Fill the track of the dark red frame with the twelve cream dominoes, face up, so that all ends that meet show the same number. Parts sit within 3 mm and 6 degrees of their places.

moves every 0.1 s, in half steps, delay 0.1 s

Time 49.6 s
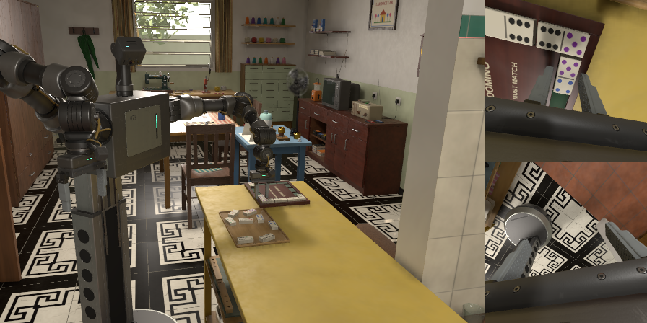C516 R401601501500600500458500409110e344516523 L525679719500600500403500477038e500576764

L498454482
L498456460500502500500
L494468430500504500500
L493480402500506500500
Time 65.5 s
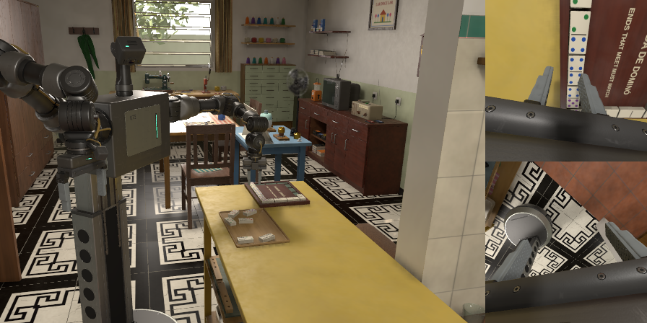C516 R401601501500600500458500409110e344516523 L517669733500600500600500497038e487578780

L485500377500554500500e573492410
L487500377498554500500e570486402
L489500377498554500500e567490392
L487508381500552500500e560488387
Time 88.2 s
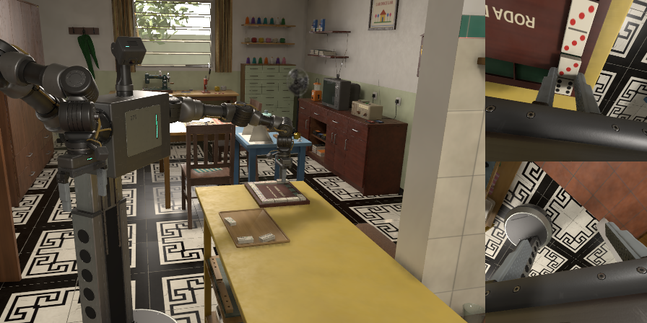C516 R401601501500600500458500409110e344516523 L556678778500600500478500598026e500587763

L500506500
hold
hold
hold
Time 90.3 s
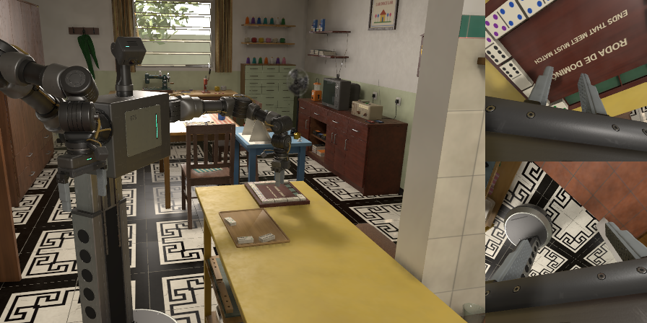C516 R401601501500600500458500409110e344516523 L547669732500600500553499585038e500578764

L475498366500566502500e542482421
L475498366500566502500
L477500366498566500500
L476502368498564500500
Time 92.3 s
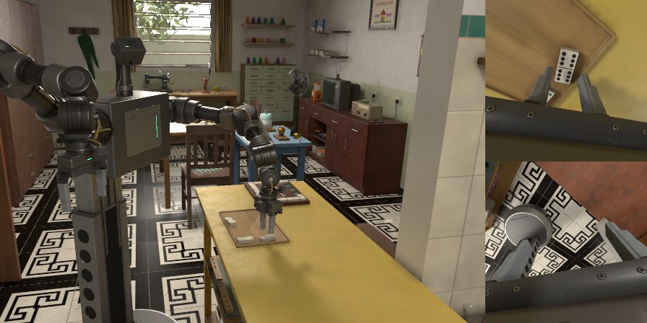C516 R401601501500600500458500409110e344516523 L525674618500600500558500419038e505578669

L502516502
L500532502
L500536502
L500526500
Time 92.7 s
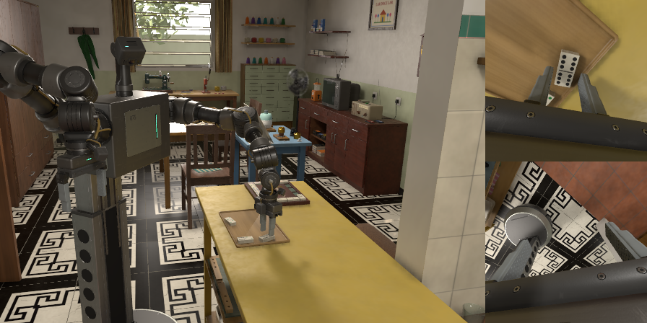C516 R401601501500600500458500409110e344516523 L525677618500600500559500419038e505580669

L500518502
L500508502
hold
L500500500
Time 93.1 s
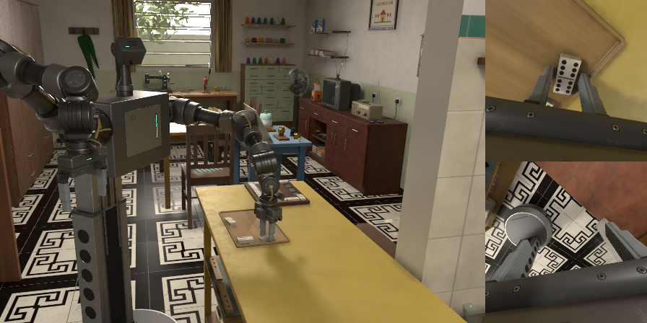C516 R401601501500600500458500409110e344516523 L525681618500600500558500419038e504583669

L500502500500500500462
hold
hold
hold
hold
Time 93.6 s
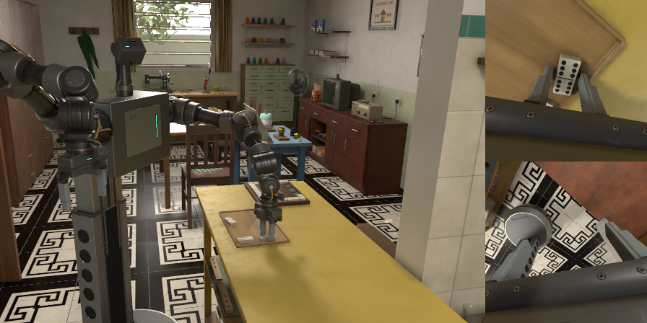C516 R401601501500600500458500409110e344516523 L526681618500600500558500419038e504584668

hold
hold
hold
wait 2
L500480502
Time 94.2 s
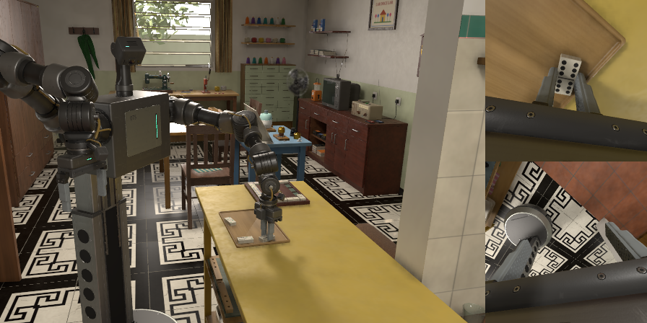C516 R401601501500600500458500409110e344516523 L525681618500600500558500419026e504584668

L500460504
L504450520500496500500
L509454541500490500500
L518462574500482500500
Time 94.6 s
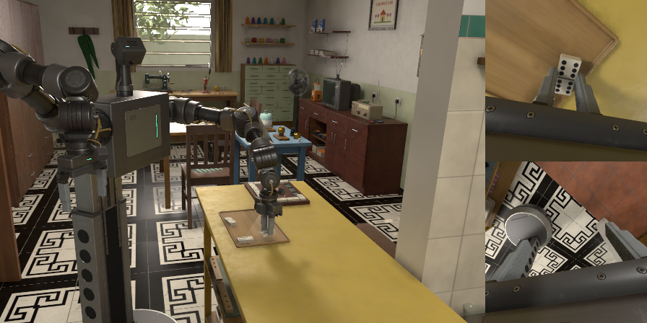C516 R401601501500600500458500409110e344516523 L526675619500600500559500419026e506579671

L525468602500478500500
L529482620500474500500
L530492626500472502500e525486616
L528500628500472502500e517492617
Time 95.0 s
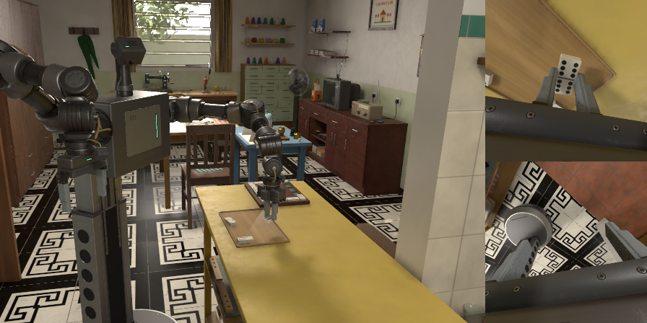C516 R401601501500600500458500409110e344516523 L531668638501600500570499429026e513574691

L528500624500472500500e508492612
L528500624502472500500
L530498626502472500500
L530502628500472500500
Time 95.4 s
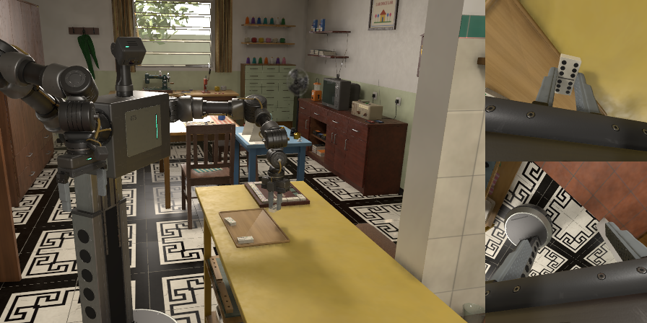C516 R401601501500600500458500409110e344516523 L537668664500600500583499445026e515573714

L530500628500472500500
L530500626500472500500
L530498624500472500500e477494585
L530500626500472500500
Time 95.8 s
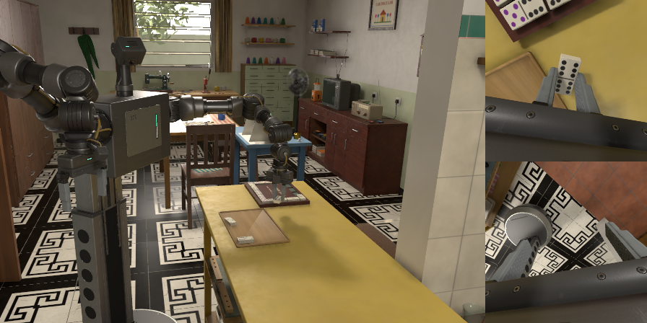C516 R401601501500600500458500409110e344516523 L543669690500600500593500462026e512573736

L530500626502472500500
L528500624502472500500
L530498626502472500500
L530500626500472500500
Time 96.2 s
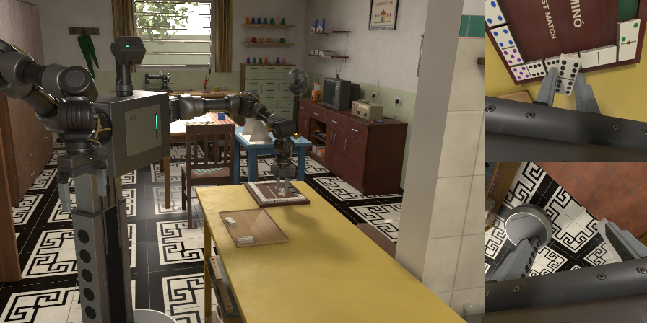C516 R401601501500600500458500409110e344516523 L549669715500600500598500482026e507573751

L530500628500472500500
L530500626500472500500e485504530
L530502624502472500500e492502515
Re500500502 L529508620502472498500e498512504
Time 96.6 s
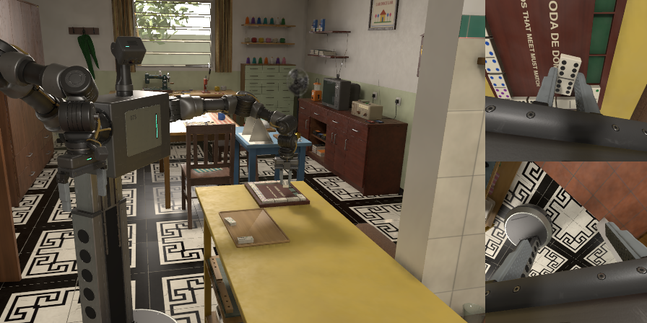C516 R401601501500600500458500409110e344517523 L556669741500600500600500502026e503574759

L526516612502474498500
L520520590500480500500
L515524561500488500500
L509514527502494500500
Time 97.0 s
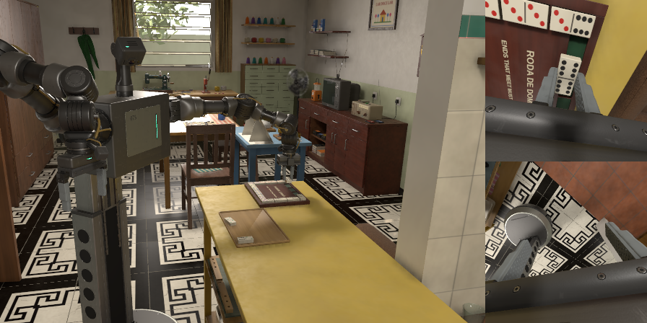C516 R401601501500600500458500409110e344516523 L561671764500600500598500519026e504579758

L503506508
hold
hold
hold
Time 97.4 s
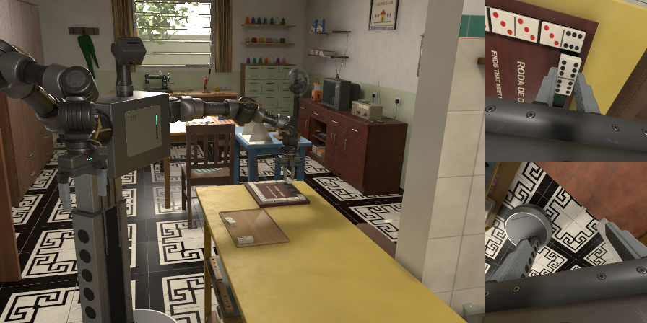C516 R401601501500600500458500409110e344516523 L562673767500600501598500522026e505581755

hold
L500512500
L500526500
L500528500
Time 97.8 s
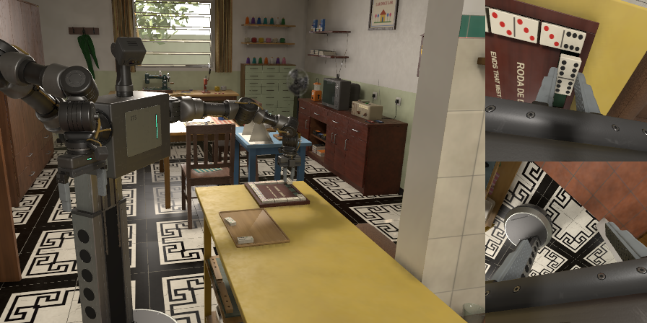C516 R401601501500600500458500409110e344516523 L562675767500600501598500522026e505582755

L502522500498498498500
L500514500
L498510500500500500500
hold
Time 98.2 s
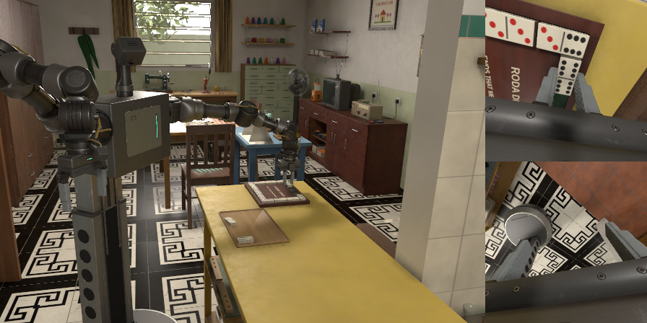C516 R401601501500600500458500409110e344516523 L562679767500600500597500523026e505585754

hold
hold
L500500500500500500512
hold
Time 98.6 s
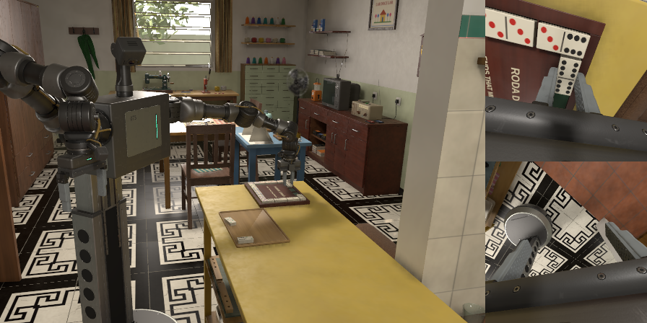C516 R401601501500600500458500409110e344516523 L562679767500600500597500522026e505586754

hold
hold
L500490500
L500470500
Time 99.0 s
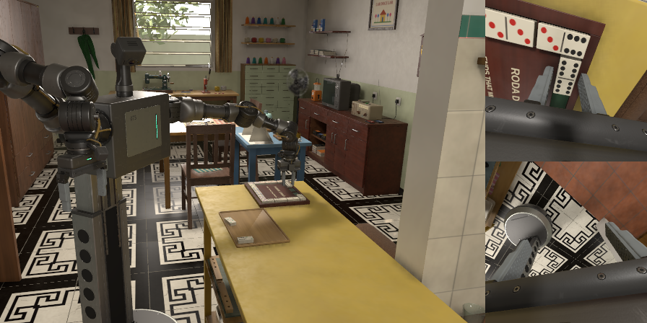C516 R401601501500600500458500409110e344516523 L562679767500600500597500523038e505586754

L497456490500504500500
L489454471500508500500
L477462440500516500500
L466474407500526500500
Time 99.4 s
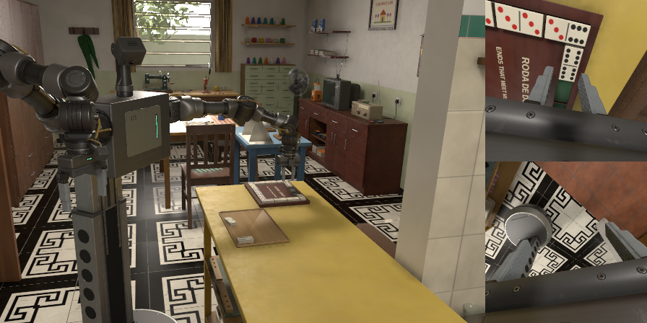C516 R401601501500600500458500409110e344516523 L561671763500600500598500519038e504580758

L457486386500534500500e486470524
L454494374500538500500e496476502
L454498370500538502500
L453500366498538502500
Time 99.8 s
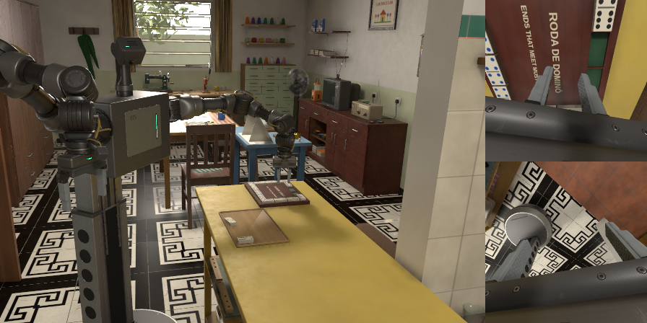C516 R401601501500600500458500409110e344516523 L552669740501600501600499495038e501573763

L453500368498538502500
L452502370498538502500
L452502368500540500500e530496442
L452500370500540500500e533492432
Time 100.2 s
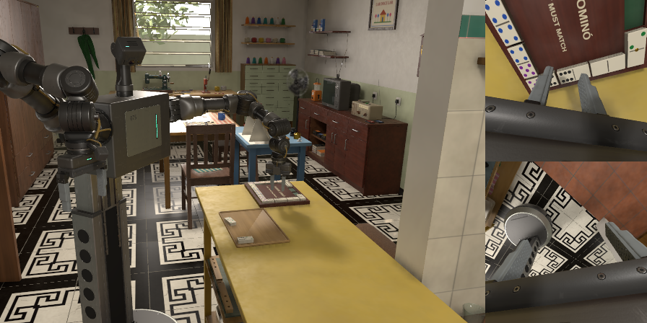C516 R401601501500600500458500409110e344516523 L542669714500600500595500468038e505573756

L454498370500538500500e532496422
L454500370498536502500e531498412
L452502370500538502500e530502406
L454496370498538500500e523496399
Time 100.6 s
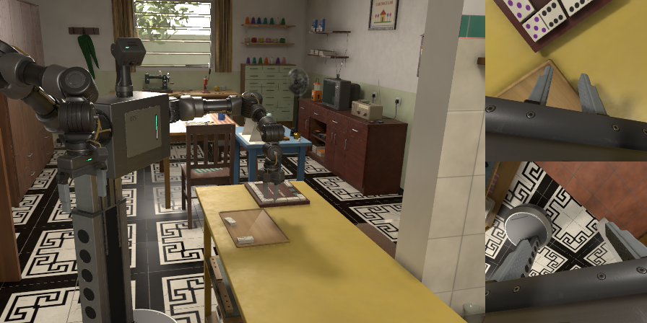C516 R401601501500600500458500409110e344517523 L532669687500600500583500444038e511572740

L452502372500538500500
L454500370500538500500
L453498368500538500500
L454500370498538500500
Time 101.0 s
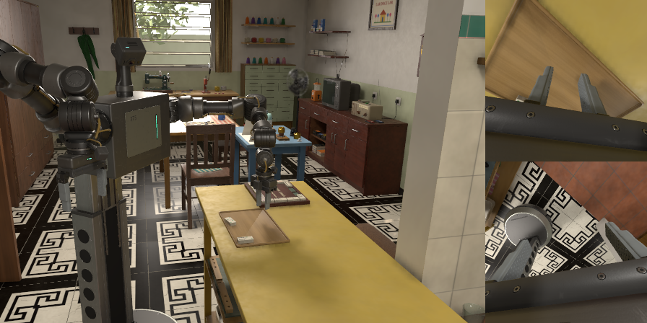C516 R401601501500600500458500409110e344517523 L523669660500600500564500423038e515572717

L454502372498538500500e489498378
L454502370500538500500
L454506372500538500500
L455516378500536500500
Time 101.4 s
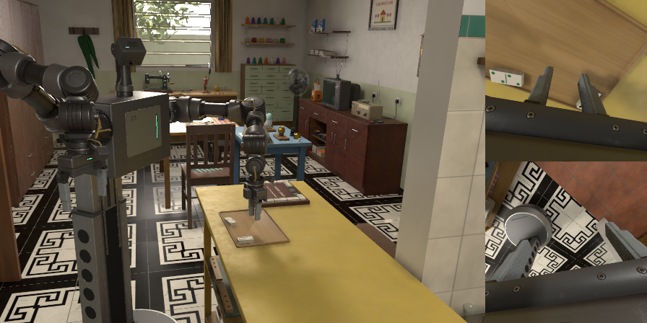C516 R401601501500600500458500409110e344517523 L513669634500600500541500409038e513572691

L460524396500530500500
L471524423500524500500
L483518456498514500500
hold
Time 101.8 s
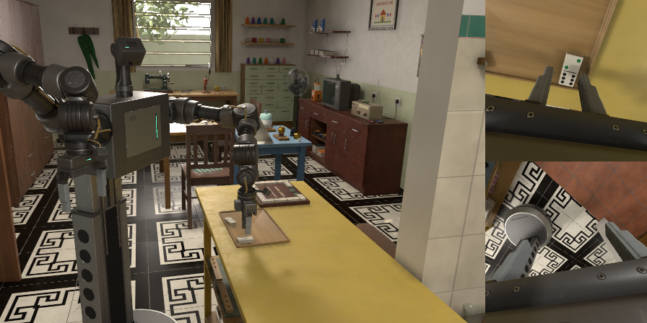C516 R401601501500600500458500409110e344517523 L505673614500600501522501402038e505576670

L502502498
hold
L500500500
L500508500
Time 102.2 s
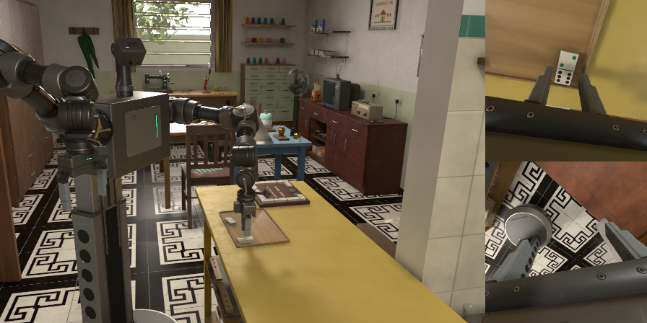C516 R401601501500600500458500409110e344517523 L505674613500600500521500402038e504577668

L500524500
L500532502
L498530502
L500520502
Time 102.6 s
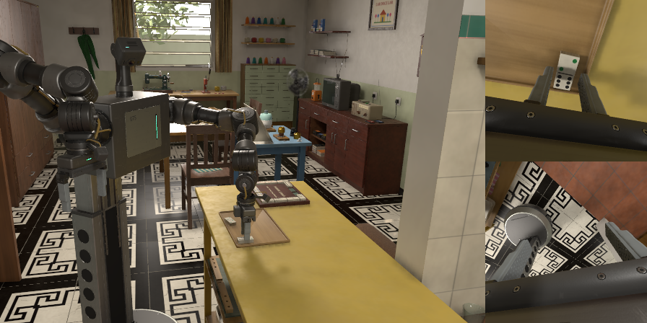C516 R401601501500600500458500409110e344517523 L505679613500600500521500402038e504580667

L500512500
L500506500
hold
hold
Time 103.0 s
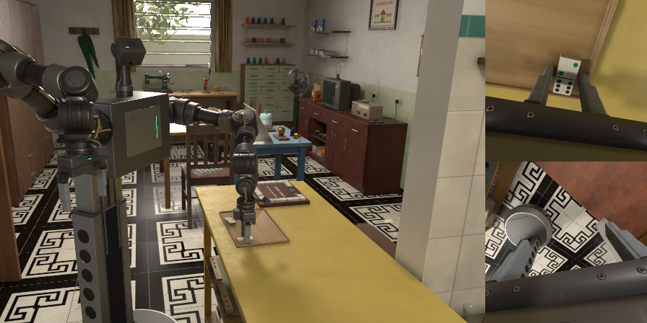C516 R401601501500600500458500409110e344517523 L505681613500600500521500402038e503582667

L500498500500500500462
hold
hold
L500500500
hold
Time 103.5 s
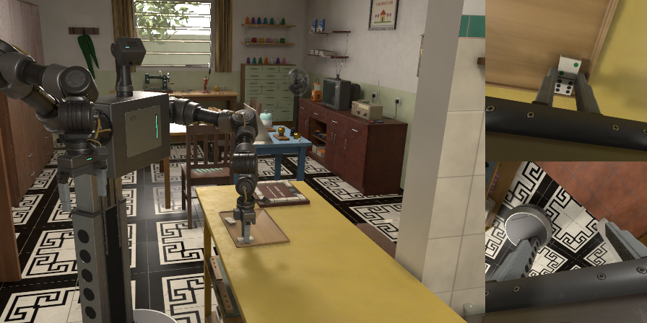C516 R401601501500600500458500409110e344517523 L505681613500600500521500402026e503582667

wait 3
L500482502
L500462504500502500500
L508450519500506500500e514458521
Re502498498 L517454544500514500500e520454540
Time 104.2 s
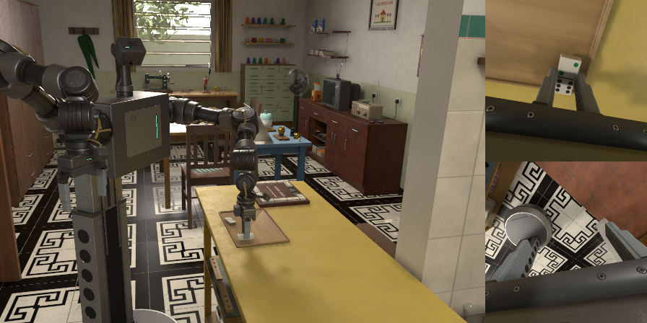C516 R401601501500600500458500409110e344517523 L505676614500600500520500402026e504580668

L533462577500524500500
L546470606500532500500
L554482623500538500500
L554492629500540502500
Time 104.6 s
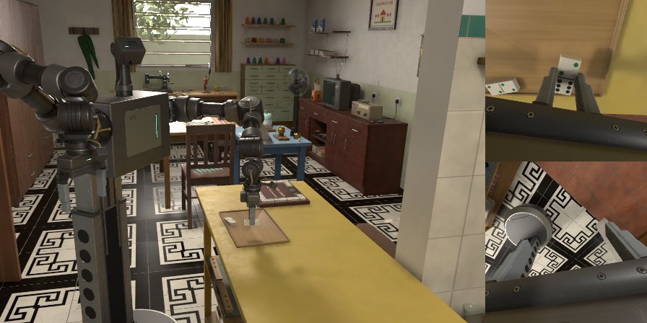C516 R401601501500600500458500409110e344516523 L512669630501600500502499400026e510571681

L554498631502542502500e518474609
L554500629502542500500
L554500627500542500500
L554498627500540500500
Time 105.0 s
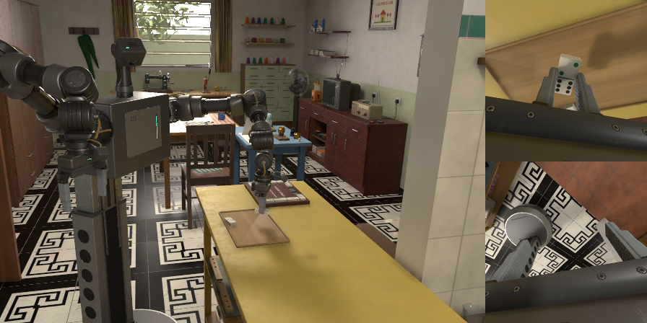C516 R401601501500600500458500409110e344517523 L524669657500600500473500404026e514566704

L554500629500540500500e494500611
L556500629500540498500e489510606
L554502629502542500500e485514600
L554500629502542500500e480512593
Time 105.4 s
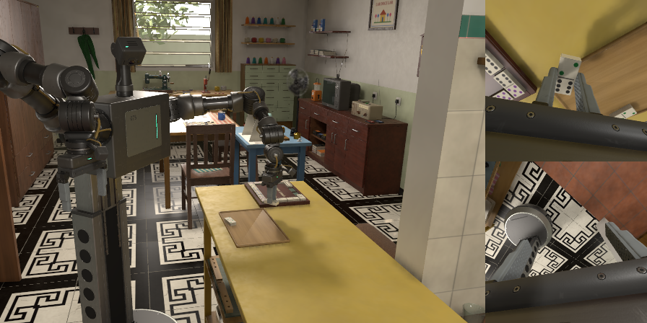C516 R401601501500600500458500409110e344516523 L535668682500600500447500415026e514566727

L554500629502542500500e477514585
L556498629500542500500e476512577
L554500627500542500500e477518565
L554500627500542498500
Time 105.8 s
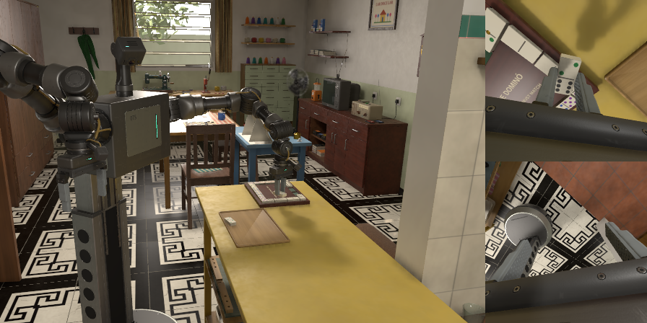C516 R401601501500600500458500409110e344516523 L547668709500600500424500435026e509569745

L554500627502542498500e484514536
L556498625502540500500e492518523
L552510623500540500500e497526508
L549520617500538500500e507536491
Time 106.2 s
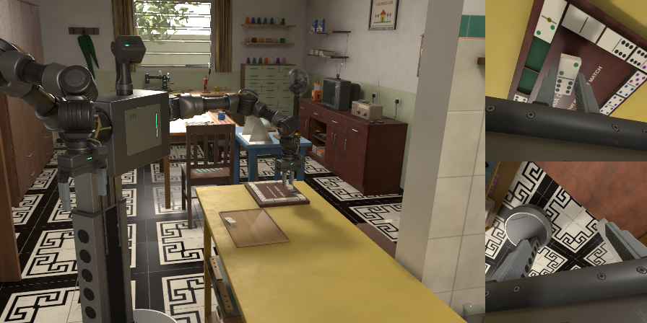C516 R401601501500600500458500409110e344516522 L558669735500600500409500458026e506572753

L542522592502530498500e510536479
L529522559502522498500e509532475
L513514529
hold
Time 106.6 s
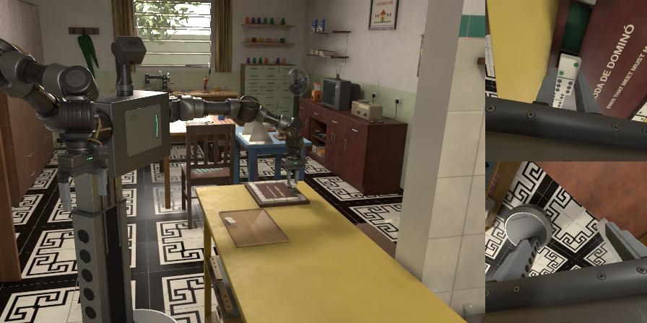C516 R402601501500600500458500409110e344516523 L566673752500600500403500477026e507579750

hold
hold
L500512500
L498524500
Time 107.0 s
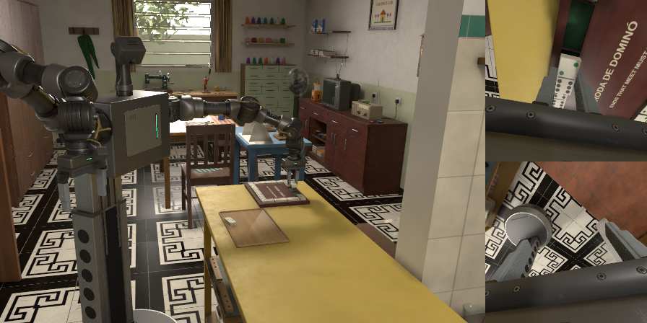C516 R401601501500600500458500409110e344516523 L566673752501600500403501477026e508580749

L498528500
L500522498
L500514498
L498508500
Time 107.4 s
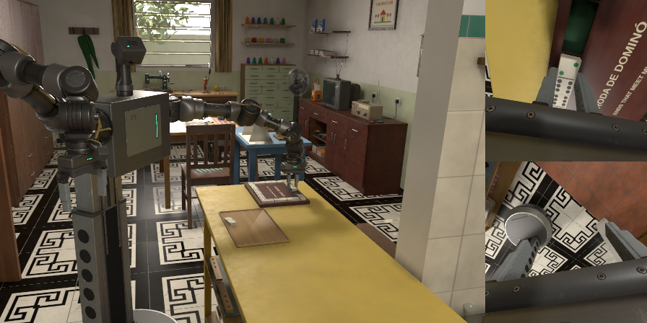C516 R401601501500600500458500409110e344516523 L566678752500600500403500477026e508583748

L500504500
hold
L500500500
hold
